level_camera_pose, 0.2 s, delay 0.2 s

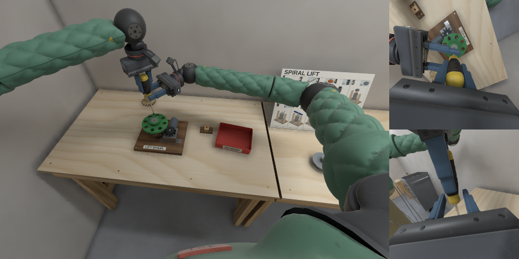R -182 438 555, -78 6 -62, -62 0 78, 41. L -184 401 553, 0 100 0, -78 0 -62, 29. Base. Head -18 49. Camera 720, 0 76 65, 100 0 0
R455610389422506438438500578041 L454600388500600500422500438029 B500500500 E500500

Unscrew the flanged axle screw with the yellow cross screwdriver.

R455610389422506438438500578062 L454600388500600500422500438000 E501500
